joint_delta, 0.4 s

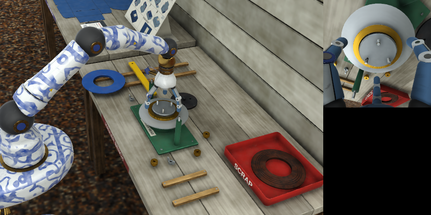R joints -11 47 0 68 -1 66 9, 629 107 130, 0 -1 -100, 100 4 0, 133, tips 0 -75 147, 65 36 147, -64 36 147. Torso joints 496. Base. Camera 81 -1032 1063, 34 72 -61, 92 -39 6

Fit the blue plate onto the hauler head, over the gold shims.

R358382479630373490532509t500493500i506504500m494504500 B500500500
